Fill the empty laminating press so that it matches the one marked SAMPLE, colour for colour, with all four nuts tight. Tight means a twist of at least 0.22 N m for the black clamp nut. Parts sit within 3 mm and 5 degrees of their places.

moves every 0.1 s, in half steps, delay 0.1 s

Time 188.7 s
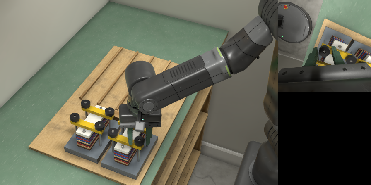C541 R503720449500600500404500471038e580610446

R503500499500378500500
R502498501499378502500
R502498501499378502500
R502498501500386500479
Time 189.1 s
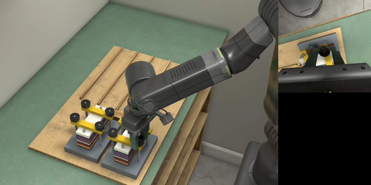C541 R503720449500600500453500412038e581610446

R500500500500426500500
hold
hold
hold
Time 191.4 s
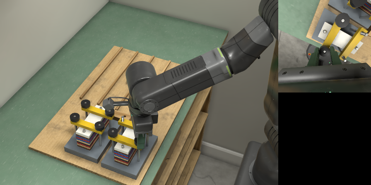C541 R504720449500600500507500600028e581610446

R500498500500624500500
R499498502500624500500
R499498502500622500500
R499498502500622500500
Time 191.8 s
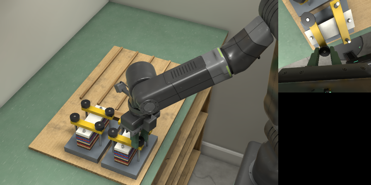C541 R504720449500600500576500565028e581610446

R499498502500622500500
R501498503500622500500
R501498503500622500500
R501498503500624500500
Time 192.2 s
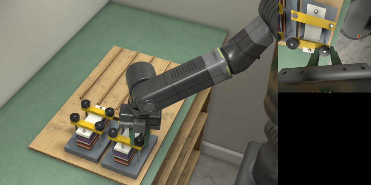C541 R503720449500600500598500481028e581610446

R502498501500624500500
R502498501500614500510
R502498501500572500500
R502498501500528500500
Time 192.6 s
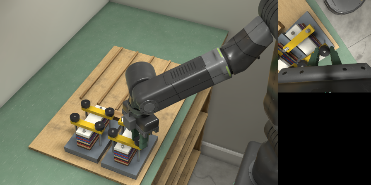C541 R503720449500600500548500412028e580610446

hold
hold
hold
R502500501500490500500
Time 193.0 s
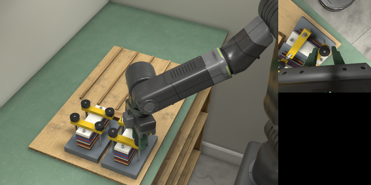C541 R503720449500600500537500407038e580610446

R502500501500450500500
R502500501500406500500
R502498501500382500500
R502498501500378500500
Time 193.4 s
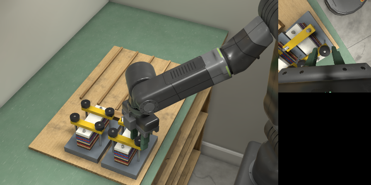C541 R503720449500600500574500433038e580610446

R502498501500378500500
R502500501500378500500
R502500501500376500500
R502498501500376500500
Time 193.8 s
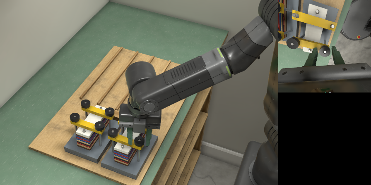C541 R503720449500600500600500506038e581610446

R502498501500378500500
R502498501500378500500
R503500499500378500500
R503500499500378500500
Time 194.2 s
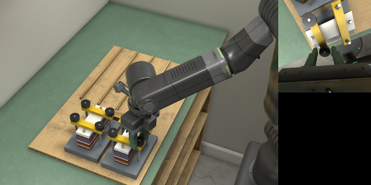C541 R503720449500600500548500588038e581610446

R502500501500378500500
R502498501500378500500
R502498501500378500500
R502498501502378501500
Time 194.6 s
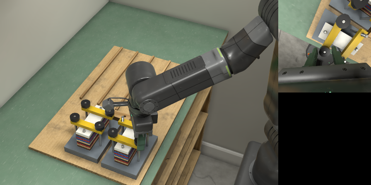C541 R503720449500600500472500596038e580610446

R502500501502378501500
R502500501500376500500
R500498500500376500500
R500498500500378500500
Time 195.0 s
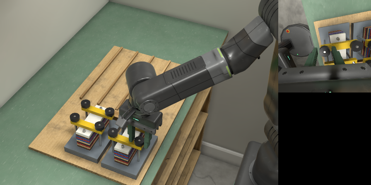C541 R503720449500600500404500526038e580610446

R502498501500378500500
R502500501500378500500
R502500501500378500500
R502500501500378500500
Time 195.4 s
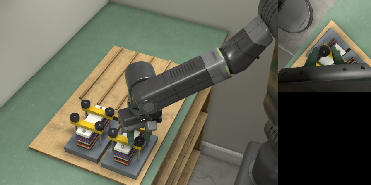C541 R503720449500600500419500441038e580610446

R502498501500378500500
R502498501500386500479
R502498501500426500500
hold
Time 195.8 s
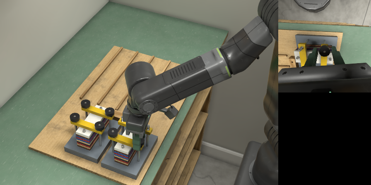C541 R503720449500600500489500401038e580610446

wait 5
R504500502
hold
hold
R504500502499550502500
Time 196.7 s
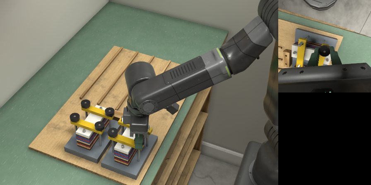C541 R503720449500600500494501400028e580610446

R504500502499600502500
R504500502500620500500
R504500502500622500500
R504500500500624500500
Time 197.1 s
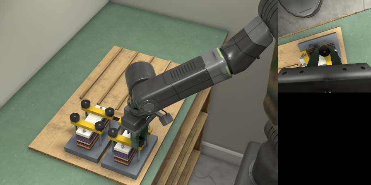C541 R503720449500600500425500434028e580610446

R503500499500624500500
R503500499500622500500
R502500501500622500500
R502500501500622500500
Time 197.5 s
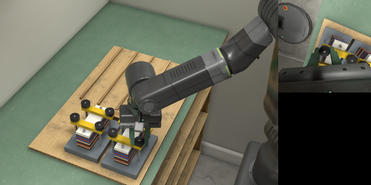C541 R504720449500600500402500518028e580610446

R502500501500624500500
R502500501500624500500
R502500501500622500500
R502500501502622501500
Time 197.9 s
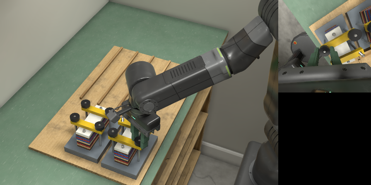C541 R504720449500600500444500583028e580610446

R502500501502622501500
R502500501500622500500
R502500501500622500500
R501500503500622500500
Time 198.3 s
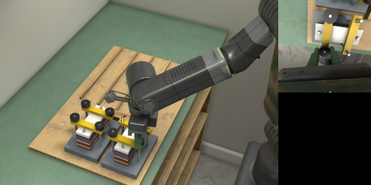C541 R504721449500600500540500592028e581610446

R501500503500624500500
R501500503501624498500
R501500503501622498500
R501500503500622500500
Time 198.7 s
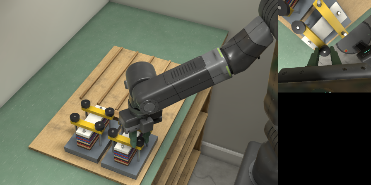C541 R504721449500600500597500526028e581610446

R501500503500622500500
R503500504501622498500
R503500504500624500500
R504500502500624500500
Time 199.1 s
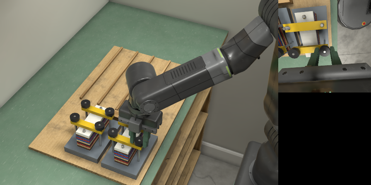C541 R503721449500600500580500440028e581610446

R504500502500614500510
R504500502500572500500
R504500502500528500500
hold
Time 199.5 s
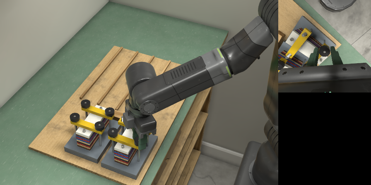C541 R504721449500600500537500407039e581610446

R502498501500492500500
R502498501500448500500
R502498501500404500500
R502500501500382500500
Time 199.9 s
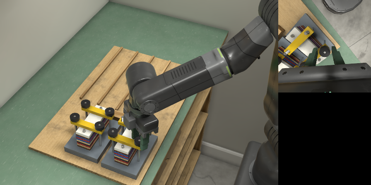C541 R504721449500600500559500419038e581610446

R500500500500378500500
R500498500500378500500
R502498501500378500500
R502498501500378500500
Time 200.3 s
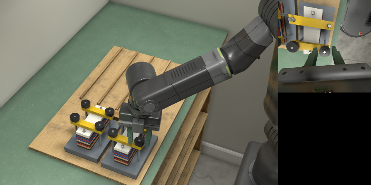C541 R504721449500600500600500506038e581610446

R502500501500378500500
R502500501501378498500
R502500501501376498500
R502498501500376500500
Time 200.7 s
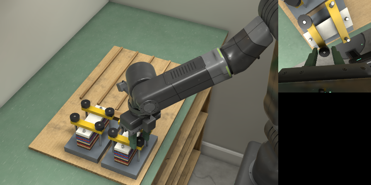C541 R504721449500600500557500582038e580610446

R502498501500378500500
R502498501500378500500
R501500498500378500500
R502500501500378500500
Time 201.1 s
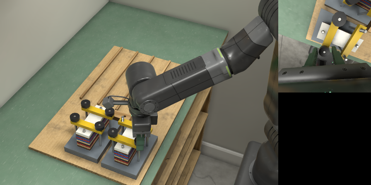C541 R504721449500600500482500598038e580610446

R502500501500378500500
R502498501500378500500
R502498501500378500500
R502498501500378500500
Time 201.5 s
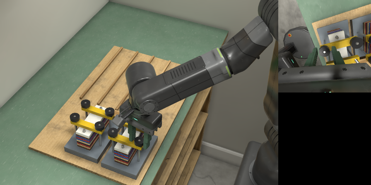C541 R504721449500600500407500538038e580610446

R502500501500378500500
R502500501500376500500
R502498501500376500500
R502498501500378500500
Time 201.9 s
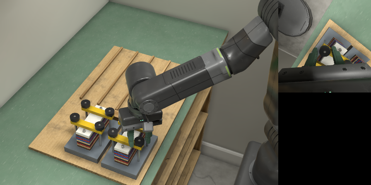C541 R504721449500600500408500460038e580610446

R502500501500378500500
R503500499500378500500
R501498498499386502479
R502498501499428502500
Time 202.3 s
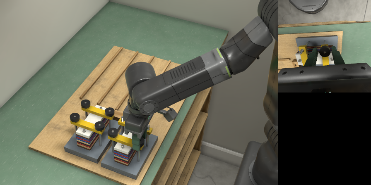C541 R504721449500600500473500404038e580610446

R502498501500472500500
R502500501
hold
hold
R502500501500550500500
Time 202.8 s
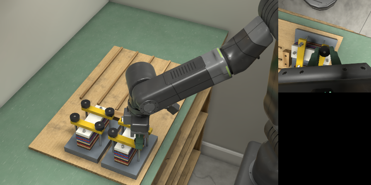C541 R504721449500600500495500400027e580610446

R502500501500600500500
R502500501500622500500
R502500501500622500500
R501500503500622500500
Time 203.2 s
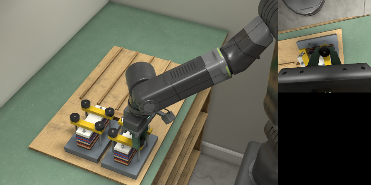C541 R504721449500600500432500426027e580610446

R501500503500622500500
R501500503500624500500
R502500501500624500500
R502500501500622500500
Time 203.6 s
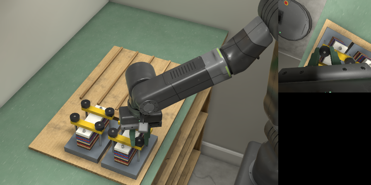C541 R504721449500600500400500496027e580610446

R504500502500622500500
R504500502500622500500
R504500502500622500500
R504500502500622500500
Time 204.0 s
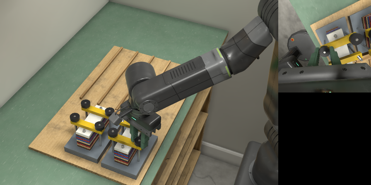C541 R503721449500600500435500576027e580610446

R504500502500624500500
R504500502500624500500
R504500502500622500500
R504500502500622500500
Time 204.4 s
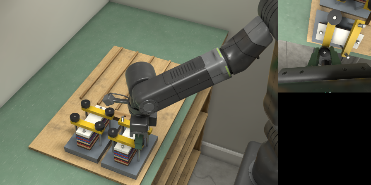C541 R503721449500600500530500595027e580610446

R504500502500622500500
R502500501501622498500
R502500501501622498500
R502500501500624500500
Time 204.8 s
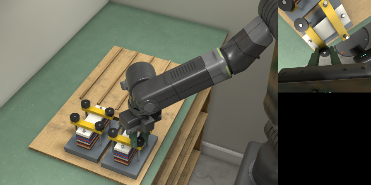C541 R503721449500600500593500537027e580610446

R502500501500624500500
R502500501500622500500
R502500501500622500500
R502500501500622500500
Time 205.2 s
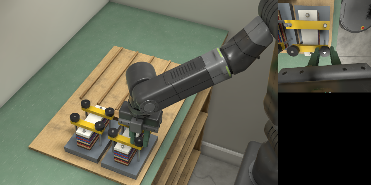C541 R504721449500600500591500460027e580610446

R502500501500614500511
R502500501500574500500
hold
hold
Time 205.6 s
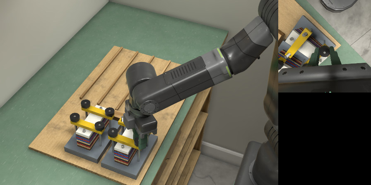C541 R504721449500600500537500407031e580610446

hold
hold
R502498501500492500500
R502498501500454500500
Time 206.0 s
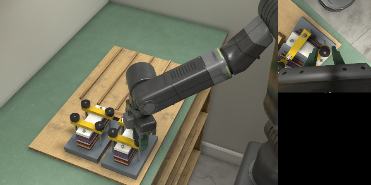C541 R504721449500600500538500407038e580610446

R502498501500412500500
R502498501500390500500
R500498500500386500500
R500500500500386500500
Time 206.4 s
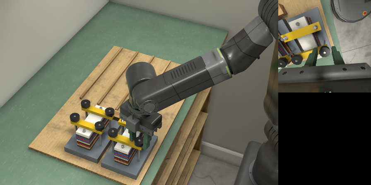C541 R504721449500600500585500448038e580610446

R502500501500386500500
R502500501500386500500
R502498501500386500500
R503498499500384500500
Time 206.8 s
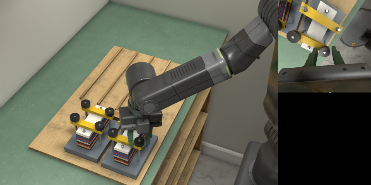C541 R503721449500600500592500539038e580610446

R503498499500384500500
R502500501500386500500
R502500501500386500500
R502500501500386500500
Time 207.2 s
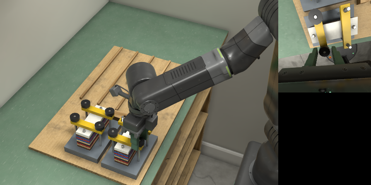C541 R504721449500600500532500595038e580610446

R502498501500386500500
R502498501500386500500
R502498501500386500500
R502500501500386500500
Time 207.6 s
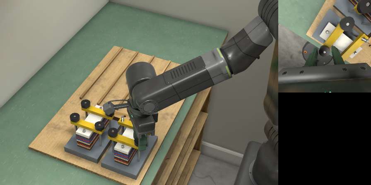C541 R504721449500600500461500592038e580610446

R502500501500386500500
R500500500500386500500
R500498500500386500500
R502498501500386500500
